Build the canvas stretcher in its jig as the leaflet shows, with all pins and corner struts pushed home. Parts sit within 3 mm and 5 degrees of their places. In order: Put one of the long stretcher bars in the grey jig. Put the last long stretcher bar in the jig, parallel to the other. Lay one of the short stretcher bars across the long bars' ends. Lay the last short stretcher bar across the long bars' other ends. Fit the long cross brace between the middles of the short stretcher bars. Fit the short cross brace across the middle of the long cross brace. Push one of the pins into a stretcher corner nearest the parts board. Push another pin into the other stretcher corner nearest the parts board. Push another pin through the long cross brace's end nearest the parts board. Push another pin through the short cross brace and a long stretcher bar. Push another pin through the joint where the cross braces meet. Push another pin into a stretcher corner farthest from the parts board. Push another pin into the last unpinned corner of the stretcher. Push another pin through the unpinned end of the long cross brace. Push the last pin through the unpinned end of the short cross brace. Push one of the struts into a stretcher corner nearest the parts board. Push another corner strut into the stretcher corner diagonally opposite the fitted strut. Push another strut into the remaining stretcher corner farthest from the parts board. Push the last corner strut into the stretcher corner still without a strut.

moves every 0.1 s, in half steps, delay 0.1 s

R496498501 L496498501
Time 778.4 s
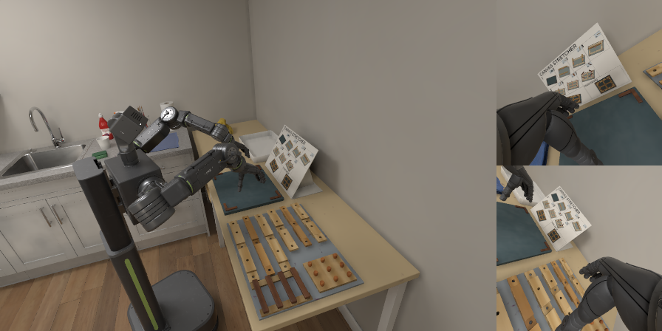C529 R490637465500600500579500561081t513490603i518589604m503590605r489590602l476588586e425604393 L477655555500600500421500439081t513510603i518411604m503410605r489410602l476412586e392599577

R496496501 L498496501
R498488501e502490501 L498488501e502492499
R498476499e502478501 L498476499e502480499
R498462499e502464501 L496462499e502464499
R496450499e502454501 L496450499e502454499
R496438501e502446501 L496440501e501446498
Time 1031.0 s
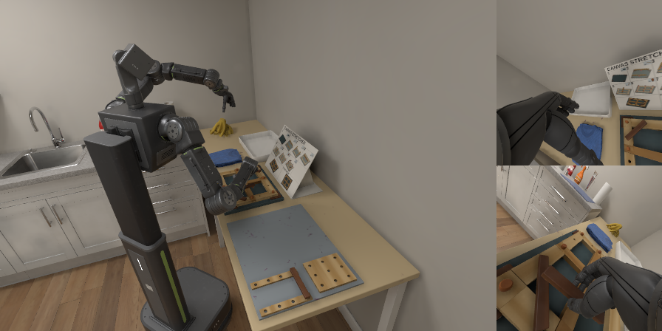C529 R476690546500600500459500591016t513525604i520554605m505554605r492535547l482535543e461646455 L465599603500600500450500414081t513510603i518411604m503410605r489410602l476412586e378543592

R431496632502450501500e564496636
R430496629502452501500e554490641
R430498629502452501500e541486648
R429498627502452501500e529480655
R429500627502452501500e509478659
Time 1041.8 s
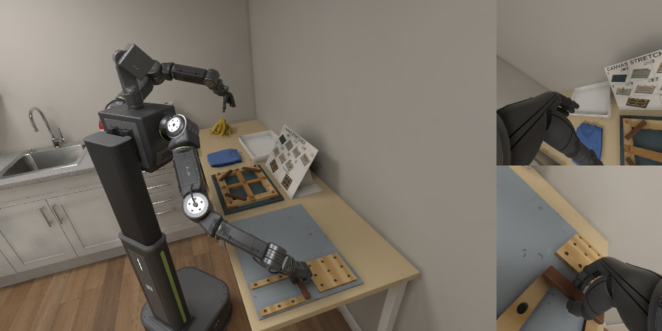C529 R529705407500600500596500529020t513523604i520555605m506556605r492533555l482533550e446632427 L465599603500600500450500414081t513510603i518411604m503410605r489410602l476412586e378544592

Rt500504499i500497499m500498499l500501500
Rt500508498i499495499m499496498r500500498l500500498
Rt501511497i499494498m499494498
Rm500495498r500500497l501500498
R499494498l501500498
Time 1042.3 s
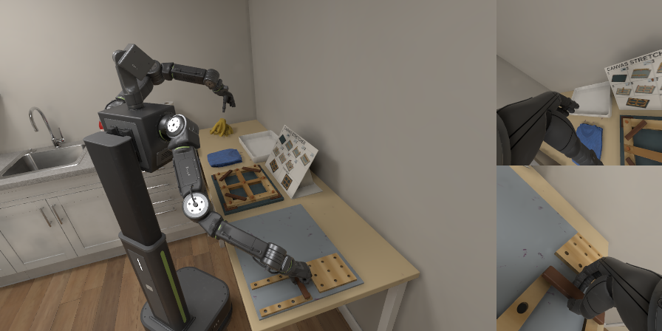C529 R529705407500600500596500529016t513525604i520553605m505554605r492533553l482533548e446632427 L465599603500600500450500414081t513510603i518411604m503410605r489410602l476412586e378544592

R499488498i499495499r500500498
R500476500t501510497r500500498l500500498
R499464504500498500500r500500498l500500498
R495452517500490500500
R490442541500480500500i500494498r500501498l500500498
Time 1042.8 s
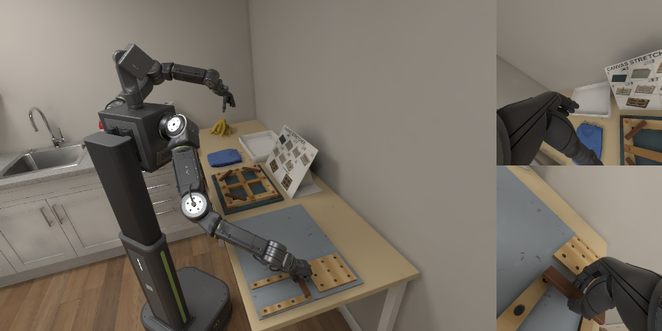C529 R530702408500600500596500529016t513525604i520554605m506554605r492533550l482533545e445631426 L465599603500600500450500414081t513510603i518411604m503410605r489410602l476412586e378544592

R484442566502468501500
R483448587502458501500
R479462600502452501500
R481472605502450501500i499495499r499501499l500501500
R479484606502450501500
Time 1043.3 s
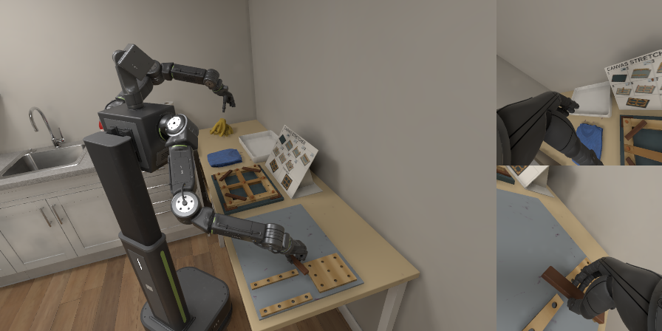C529 R527692422500600499586500551016t513525604i520553605m506554605r492534548l482533544e439627422 L465599603500600500450500413081t513510603i518411604m503410605r489410602l476412586e378544592

R478490608502450501500
R478496608502448501500
R478498608502448501500
R478498608502448501500e524500505
R480498609502448501500
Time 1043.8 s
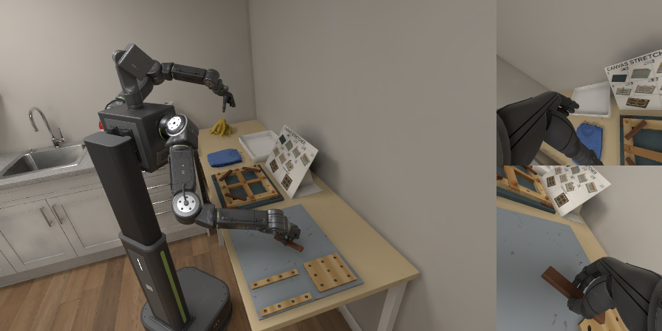C529 R523691443500600499563501578016t513525604i520553605m506554605r491535548l482534543e439627422 L465599603500600500450500414081t513510603i518411604m503410605r489410602l476412586e378544592

R480498609502448501500
R481498607502448501500
R479498606502450501500
R479498606502450501500
R479498606502450499500
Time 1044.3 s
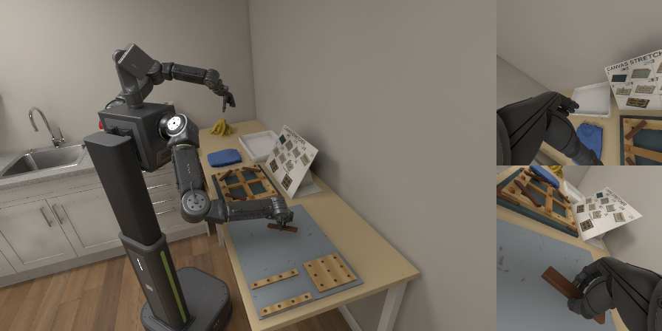C529 R520691465500600500532500595016t513525604i520553605m506554605r491535548l482534543e445628424 L465599603500600500450500414081t513510603i518411604m503410605r489410602l476412586e378543592

R479498606501448498500
R481496607500448500500
R481496607500448500500
R481496607502450501500
R479498606502450501500
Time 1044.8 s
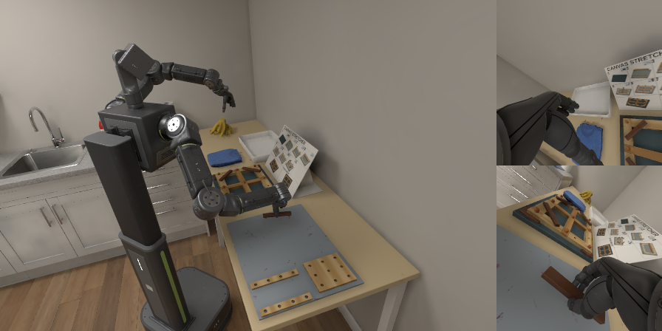C529 R516691487500600499497501600016t513525604i520553605m506554605r491535548l482534543e455629429 L465599603500600500450500413081t513510603i518411604m503410605r489410602l476412586e378543592

R479496606502450501500
R479496604502450501500
R479496606502450501500e578496559
R479498606500450500500e584486562
R479496606500450500500e586482569
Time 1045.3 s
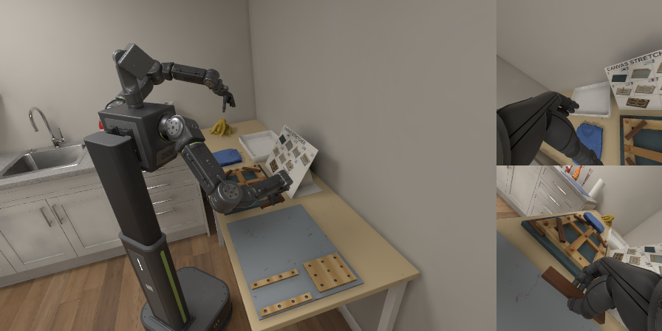C529 R513691506500600500466500594016t513525604i520553605m506554605r491535548l482534543e469630438 L465599603500600500450500414081t513510603i518411604m503410605r489410602l476412586e378543592

R479496604500450500500e583480577
R482496603502450501500e578482588
R482496603502450501500e569488598
R482498603502452501500e556496606
R482502603502452499500e543502615
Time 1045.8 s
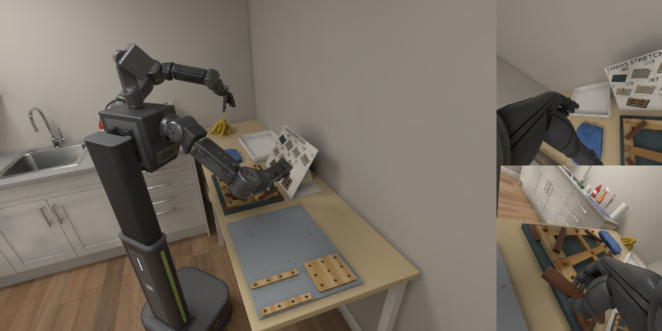C529 R509691530500600499433500574016t513525604i520553605m506554605r491535548l482534543e485627454 L465599603500600500450500413081t513510603i518411604m503410605r489410602l476412586e377543592

R481506599502454499500e532504616
R483508587502458499500e523504611
R486510569501466498500e514504594
R490508549501476498500e508502571
R493506531501486498500e505500547
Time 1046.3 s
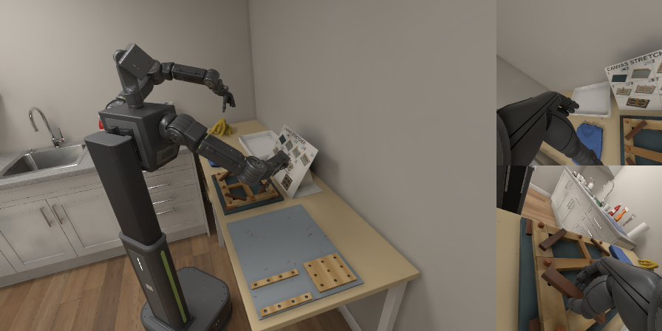C529 R506693548500600500414500551016t513525604i520553605m506554605r491535548l482534543e492628476 L465599603500600500450500413081t513510603i518411604m503410605r489410602l476412586e377543592

R495502515i499494498m499496499r500501499l500501499
hold
hold
hold
R494510498499500502500
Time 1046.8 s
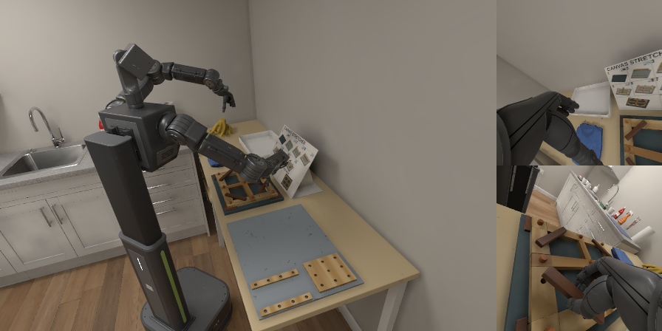C529 R506694551500600500412500547016t513525604i520553605m505554605r491536547l482535543e493627481 L465599603500600500450500414081t513510603i518411604m503410605r489410602l476412586e377543592

R492520498e498504514
R492524498e500502515
R496518501e502498513
R498510501e505496512
R496508499e505494510
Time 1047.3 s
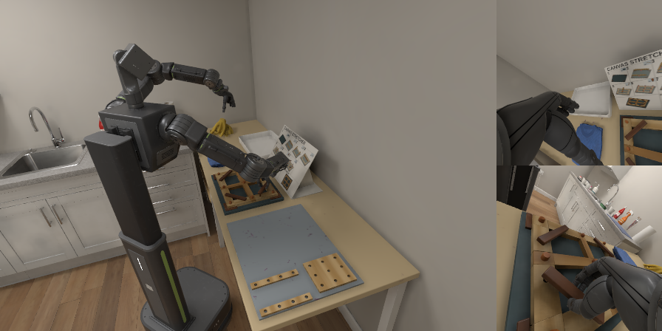C529 R505697551499600500412499547016t513525604i520553605m505554605r491536547l482535543e493628483 L465599603500600500450500414081t513510603i518411604m503410605r489410602l476412586e377543592

R496506499e504494507
R499506498e504494507
hold
hold
hold
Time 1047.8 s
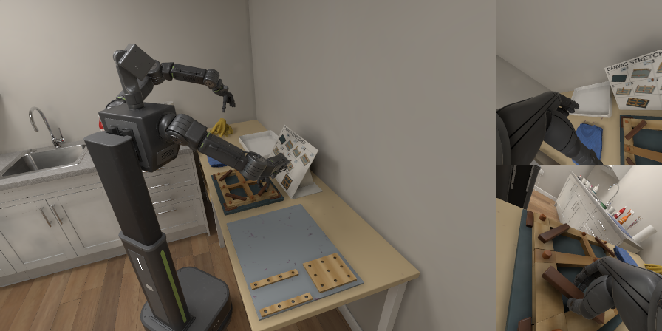C529 R505699551499600500412499547016t513525604i520553605m505554605r491536547l482535543e493627483 L465599603500600500450500414081t513510603i518411604m503410605r489410602l476412586e377543592

R496498499
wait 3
R498502499t501512497i499493498m500495498
R498508499t501515495i498491497m500493497
R496510499
R496510499t502516495i499490497m500492497
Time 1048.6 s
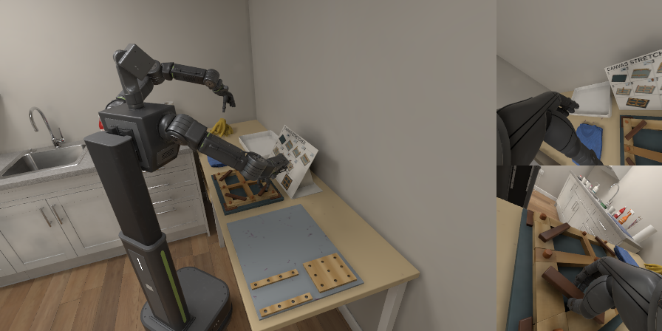C529 R505700551499600500412499547015t513525604i520553605m505554605r491536547l482535543e493627484 L465599603500600500450500414081t513510603i518411604m503410605r489410602l476412586e377543592

R496506499i499490497
hold
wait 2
R498498499498500499500t501508498i499495499m500497499
R500498500t500501500i501500500m500500501
Rt500499500i500501500m500501500
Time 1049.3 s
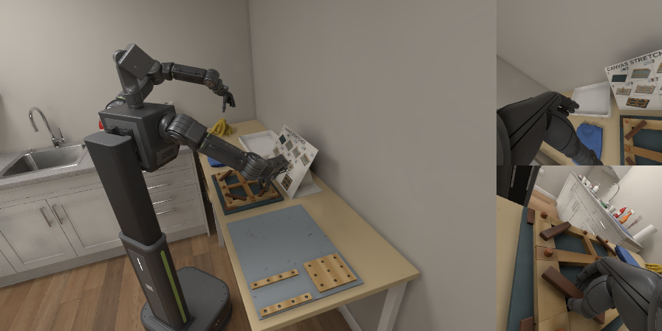C529 R505701551499600500412499547015t513525604i520553605m506553605r491536547l482535543e493627484 L465599603500600500450500414081t513510603i518411604m503410605r489410602l476412586e377543592

R500496500t500498500i500501500m500501500
R498488499t500498500i499502500m500502499
R499480498t500497500i500503500m500503500
R499468498t500492500i500509500m500508500r500500502l500499503e513482491
R499456498500502500500t500487500i500514500m500513500r500499503e519470485
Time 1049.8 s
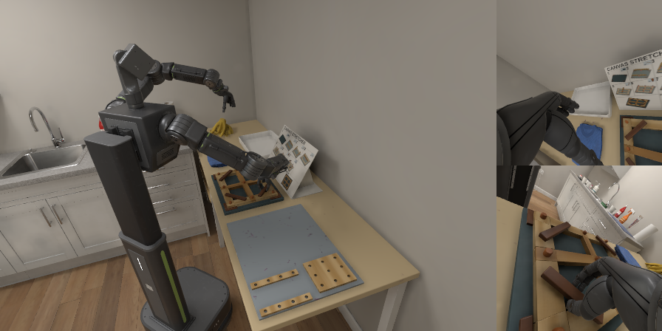C529 R505700551499600499412500547021t513522604i520556605m506556605r491536547l482535543e493627484 L465599603500600500450500414081t513510603i518411604m503410605r489410602l476412586e377543592

R499434496500506500500t500488500i500512500m500512500r500498506l501499505e524460474
R501414490500512500500
R506396479500524500500r500500503l500500502
R512392468502538501500r500500502l500500501
R514406458502546501500r500500502l500500501
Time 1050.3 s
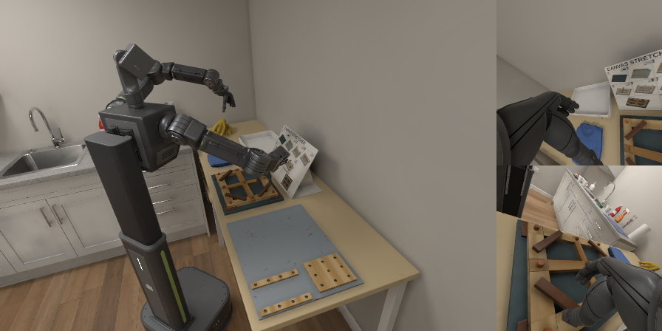C529 R506689550500600499414500551049t513509604i520570606m506570605r492534553l482534548e498619477 L465599603500600500450500414081t513510603i518411604m503410605r489410602l476412586e377543592

R518428453502550501500
R520454447500552500500l500500501
R523476442500552500500
R527490439500546500500
R527496437502540501500
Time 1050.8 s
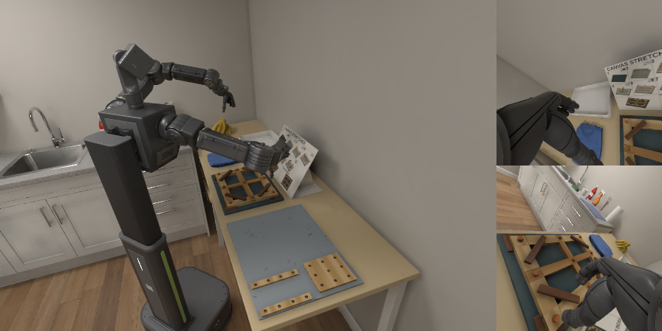C529 R510673540500600500437501578050t513508604i520570606m506570605r492534555l482534549e500604460 L465599603500600500450500414081t513510603i518411604m503410605r489410602l476412586e377543592

R525496445502528501500l500499500
R518498455500520500500
R510498474
Rl501500501
R499498496
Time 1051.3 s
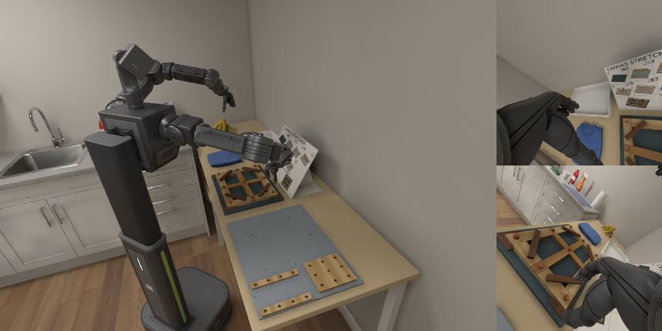C529 R515673530500600500454500589050t513508604i520570606m506570605r492534555l482533549e500593453 L465599603500600500450500414081t513510603i518411604m503410605r489410602l476412586e377543592

hold
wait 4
R494498498
hold
hold
hold
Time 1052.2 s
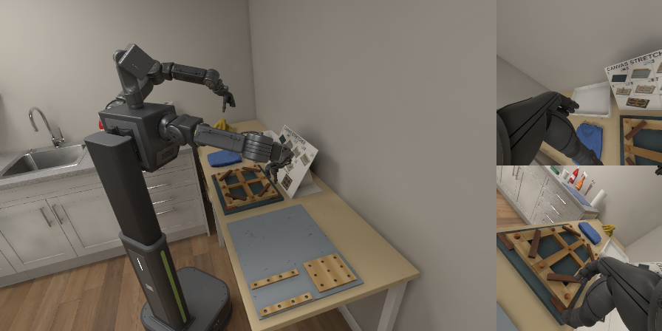C529 R515673530500600500455500589050t513508604i520570606m506570605r492534555l482533550e500592453 L465599603500600500450500414081t513510603i518411604m503410605r489410602l476412586e377543592

hold
R499498498
hold
hold
hold
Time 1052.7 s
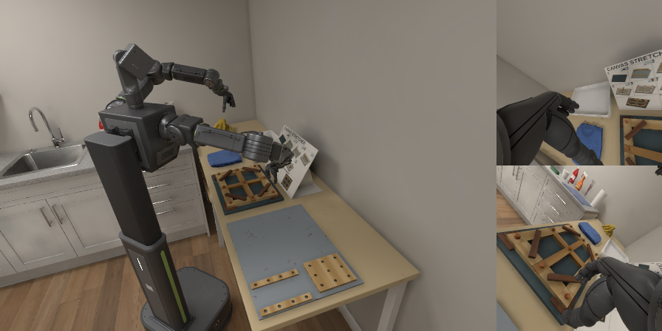C529 R515673530500600500455500589050t513508604i520570606m506570605r492534555l482533550e500592453 L465599603500600500450500414081t513510603i518411604m503410605r489410602l476412586e377543592

hold
hold
hold
hold
hold
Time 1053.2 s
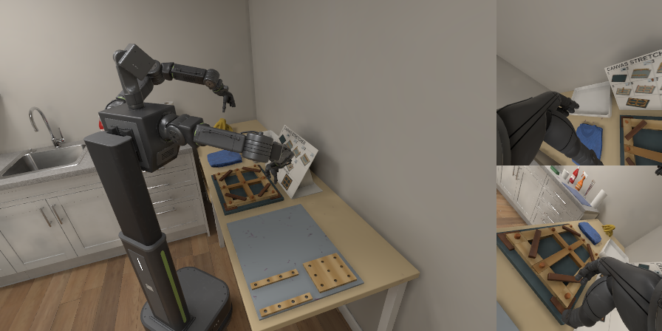C529 R515673530500600500455500589050t513508604i520570606m506570605r492534555l482533550e500592453 L465599603500600500450500414081t513510603i518411604m503410605r489410602l476412586e377543592

done
